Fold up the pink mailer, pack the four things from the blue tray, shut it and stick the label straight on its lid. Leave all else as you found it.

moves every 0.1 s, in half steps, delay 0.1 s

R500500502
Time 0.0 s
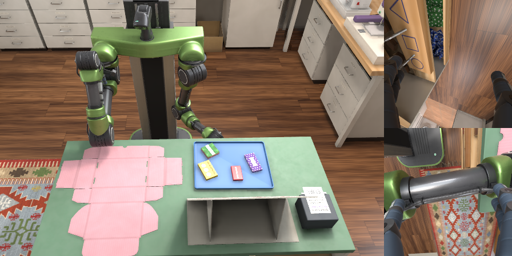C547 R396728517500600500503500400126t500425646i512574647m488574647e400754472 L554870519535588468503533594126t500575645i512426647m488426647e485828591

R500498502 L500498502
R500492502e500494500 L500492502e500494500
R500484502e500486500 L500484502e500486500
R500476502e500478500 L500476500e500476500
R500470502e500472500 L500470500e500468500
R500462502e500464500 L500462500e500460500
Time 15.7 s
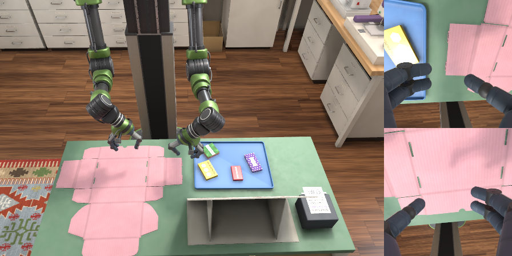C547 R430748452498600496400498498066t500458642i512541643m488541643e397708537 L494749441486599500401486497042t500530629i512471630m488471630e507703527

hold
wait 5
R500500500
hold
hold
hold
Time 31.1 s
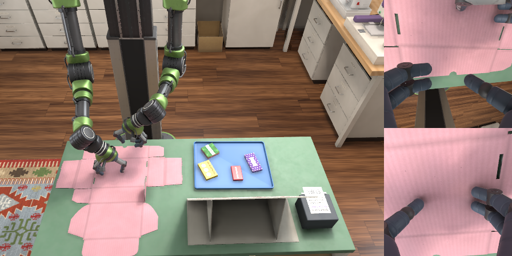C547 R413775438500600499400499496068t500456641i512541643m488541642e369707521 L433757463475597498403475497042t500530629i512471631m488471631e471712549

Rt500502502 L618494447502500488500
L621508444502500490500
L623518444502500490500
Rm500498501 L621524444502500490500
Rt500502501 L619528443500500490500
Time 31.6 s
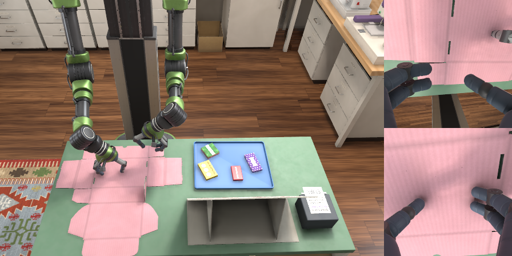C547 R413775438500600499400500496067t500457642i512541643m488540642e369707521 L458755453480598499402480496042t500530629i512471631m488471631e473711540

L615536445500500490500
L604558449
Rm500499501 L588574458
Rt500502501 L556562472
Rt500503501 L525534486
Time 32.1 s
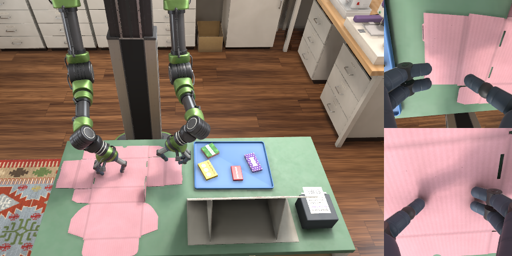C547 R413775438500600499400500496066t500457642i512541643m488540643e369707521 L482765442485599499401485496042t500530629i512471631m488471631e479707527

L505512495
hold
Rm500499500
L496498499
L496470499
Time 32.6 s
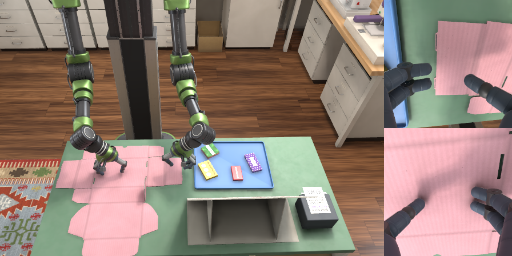C547 R413775438499600499400499496066t500457642i512541643m488540643e369707521 L486769441485599499401485496042t500530629i512471631m488471631e481706524

Rt500503501 L493442503
Rm500499501 L482432517
L467442532
Rm500500501 L449466555
L433486573
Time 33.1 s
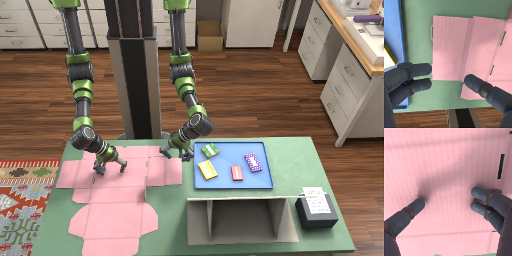C547 R413775438500600499400500496066t500457642i512541643m488541643e369707521 L483757444486599499401486496042t500530629i512471631m488471631e480708528

L423498585
L422504587
L428516580
Rt500504501 L438534568
L457562545
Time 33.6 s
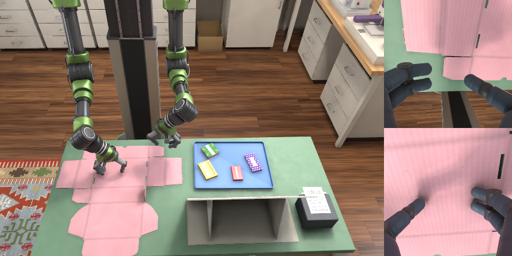C547 R413775438500600499400499496066t500457642i512541643m488541643e369707521 L468757462486599499401486496042t500530629i512471631m488471631e474712546

L475580524
L488568508
L493540503
hold
Rm500501500 L496504499500498498500
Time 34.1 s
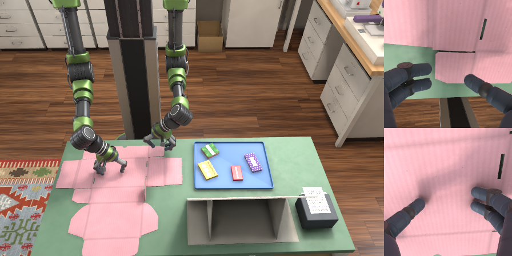C547 R413775438499600499400499496066t500458642i512541643m488541643e369707521 L464769466486599499401486496042t500530629i512471631m488471631e473712553

hold
hold
L494532497
Rt500504501 L493560497
L492566498
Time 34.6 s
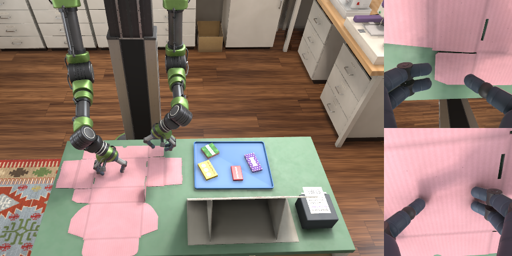C547 R413775438500600499400500496066t500458642i512541643m488541642e369707521 L464770466486599499401486496042t500530629i512471631m488471631e473712553

L492548498
L488526498
Rm500501501 L484512499
L480510500
L480508500
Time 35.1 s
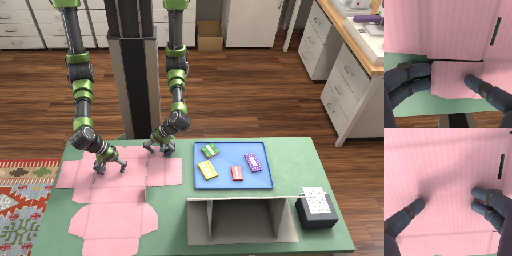C547 R413775439500600499400500496066t500458641i512541643m488541642e369707521 L462778466487599499401486495042t500530629i512470630m488470630e473712552

L482508501
Rm500500501 L484504501
L484494501502502502500i500504501m500504501
L482480501501502504500m500505501
L480464498500500508500i500506500m500506500
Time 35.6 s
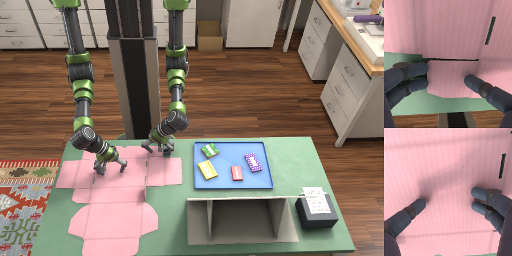C547 R413775438499600499400499496065t500459641i512541643m488542643e369707521 L461778466487599499401487496046t500530629i512466631m488466631e473712552

Rt500502501m500499501 L478452498500500512500i500508499m500508499
L472448499500500520500i500509498
Rt500501501m500498500 L464450499501502527500i500510498m500510498
L456456498500502531500i500509498
Rt500500501 L447464498501502529500i500509498m500509498
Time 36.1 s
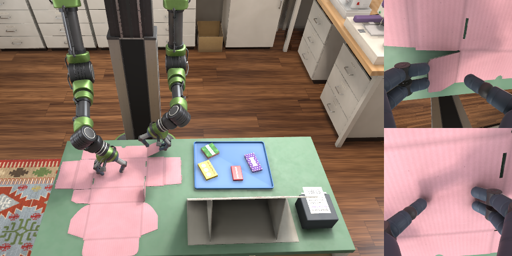C547 R413775438499600499400499495064t500461641i512541643m488543643e369707521 L456766466474597498403474496044t500530629i512469631m488469631e473712553

Rt500499502m500497501 L434482495500500520500
Rt500498502m500497501 L421502497500500508500
Rt500498502m500497501 L415518496501500494500i500501501m500500501
L413526496501500486500i500499501m500497501
Rm500497500 L417540496501500484500i500498501m500495501
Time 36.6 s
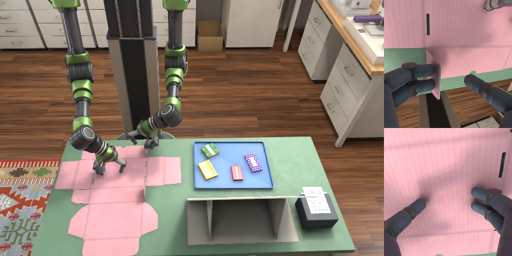C547 R413775438499600499400499496065t500459641i512541643m488541643e369707521 L442764465467594498406467496037t500530629i512476629m488476630e472712553

Rt500498501 L425550496501500486500i500497501
L442558497i500497501
L460558498i500497501
Rt500497502 L476546497m500499500
L488528500i500498501
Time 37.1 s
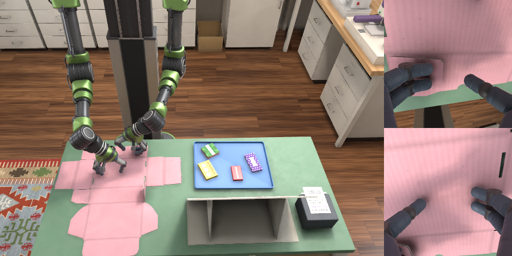C547 R413775438499600499400499496065t500459641i512541643m488541643e369707521 L430773465474597499403474496041t500530629i512472631m488472630e471712549

Lm500499501
Rt500496502 L494510501i500498502
Rt500495502 L492490500i500497502
L492462500m500498502
Rt500494502m500498501 L494428499i500498502m500499502
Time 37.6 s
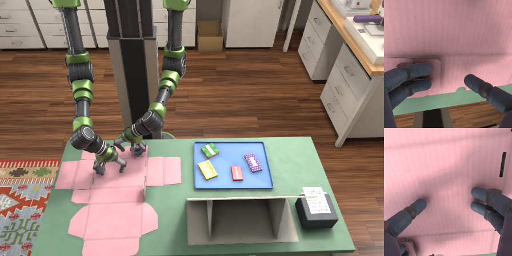C547 R413775438500600499400499496064t500460641i512541643m488541643e369707521 L428774465474597498403474496042t500530629i512471630m488471630e471712549

L504408499m500500501
Rm500499501 L529412489500500498500m500501499
L557430476501500494500i500501499m500501499
Rt500494501 L589454462502500492500i500502499
Rm500500501 L609474454502500490500
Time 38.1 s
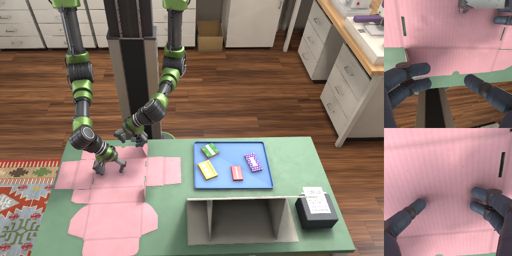C547 R412775438499600499400499496064t500459642i512541643m488540643e369707521 L434756463475597498403475496043t500530629i512469631m488471631e471712549

Rm500501500 L620494448502500490500
L622508446502500490500
L623518444502500490500
Rt500493501 L623522444502500490500
Rt500493502m500502501 L621528444500500490500
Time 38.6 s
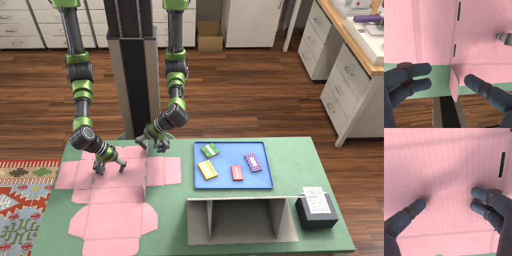C547 R413775438499600499400499496064t500459641i512541643m488540642e369707521 L460756452481598499402481496042t500530629i512470631m488471631e473711540

L616536447500500490500
L605558451
Rt500492502 L588574458501500494500
L556562472
Rm500503500 L525534486
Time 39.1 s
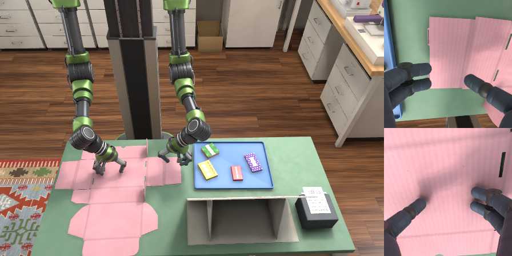C547 R413775438499600499400499496064t500459641i512541643m488540643e369707521 L483766442485599500401485496042t500530629i512470631m488471631e479707527

hold
Rt500491501 L498504500
hold
Rm500503501 L496508499
Rt500491502i500501500 L492532500500498500500
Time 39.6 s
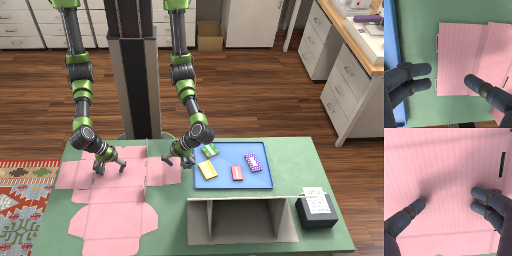C547 R412775438500600499400500496065t500459641i512540642m488540642e369707521 L485769441486599499401486496042t500530629i512470631m488471631e481706525

L489558504
Rt500490502 L487562504
L489548502
L488526500
Rm500504501 L486512499
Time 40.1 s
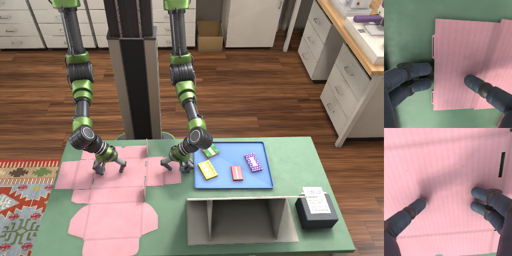C547 R412775438500600499400500496065t500459642i512541642m488540643e369707521 L484778441486599499401486495042t500530629i512471630m488471630e481706524

L482508501
L479508502
Rt500489501 Lm500500501
L485504501
L487494502
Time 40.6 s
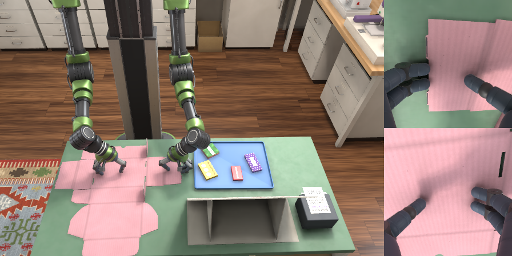C547 R412775438499600499400499496065t500459642i512541642m488541643e369707521 L482778441487599499401486495044t500530629i512469630m488469630e480707525

Rm500504501 L485482501
L485470501501500504500i500504500m500504500
Rt500488501 L484460501500500508500i500505499
L480454500500500512500i500507498m500507498
L473454501499500516500i500508498m500508498
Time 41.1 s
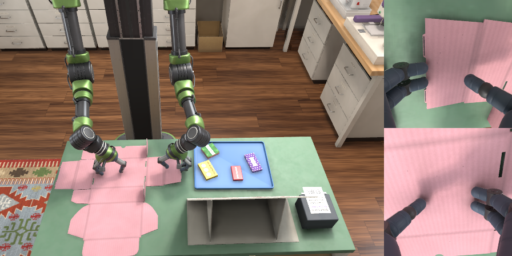C547 R413775438499600499400499496065t500459641i512541642m488541643e369707521 L481772441484599499401484495047t500530629i512466632m488466632e479707526

L465454499500500522500i500509498m500509498
Rt500487501 L459458500501500527500i500509497m500510498
L455464500501502529500i500510497
L451474501499502526500i500510497m500510498
Rm500505500 L443486499501500518500i500507499
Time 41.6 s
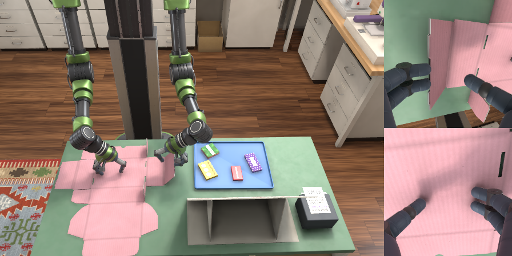C547 R412775438499600499400499496065t500459641i512541642m488541643e369707521 L475762441469595498405469495041t500530629i512472629m488472629e480707526

L439498499500500510500m500504501
L455524500i500500501m500500502
L480550500i500498502m500498503
Rm500503501 L504576501502500500500i500495503m500494504
L512586502502500498500i500492504m500491505
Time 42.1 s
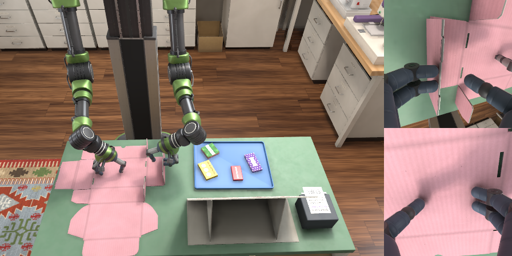C547 R412775438499600499400499496068t500457641i512541642m488542642e369707521 L466762440463593497407463495033t500530629i512480627m488480627e478707526

Rt500489502 L498550500500500500500i500494502m500494502
Rm500502501 L474512499m500496501
Rm500501501 L456472498
L445448498501500496500
L437436498502500492500
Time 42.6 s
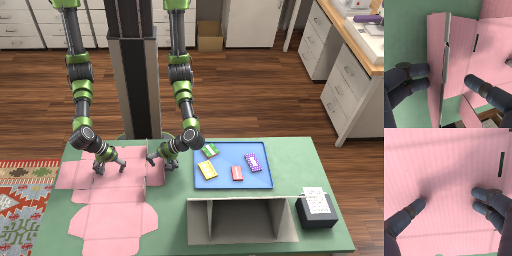C547 R412775438499600499400499496067t500458642i512541642m488543643e369707521 L465770441463593498407463495044t500530629i512469631m488469632e478707525

Rm500499500 L427434496500500490500m500503499
L417444496500500488500i500504499
L413454496500500488500m500505498
Rm500498500 L415470496502500488500i500503499m500504499
Rt500488501 L427482496502500492500m500503499
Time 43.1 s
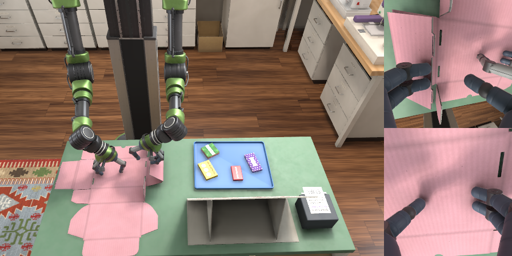C547 R412775438500600499400500496067t500458642i512541642m488543643e369707521 L449757440471596498404471495042t500530629i512470631m488470630e473708528

L458490496i500501500m500501500
Rm500498501 L494488499500500502500i500499500m500499500
L536474501500500510500
Rt500489501m500498501 L569456503501500516500
L587436502501500518500
